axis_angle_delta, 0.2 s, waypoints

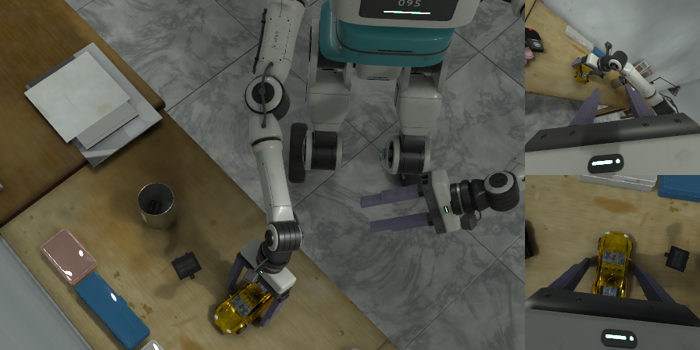R 706 -317 23, 27 -28 -92, -71 -70 1, 108. L 586 -68 282, 7 -92 -39, -40 -38 83, 60. Camera 1215 -263 1732, -44 -2 -90, -5 100 0

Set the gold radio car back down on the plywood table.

right position: -0.6 0.6 2.1; rotation: 0.33 -0.80 0.49 0.2
left position: 0.0 0.0 0.0; rotation: -0.38 -0.55 -0.74 0.5
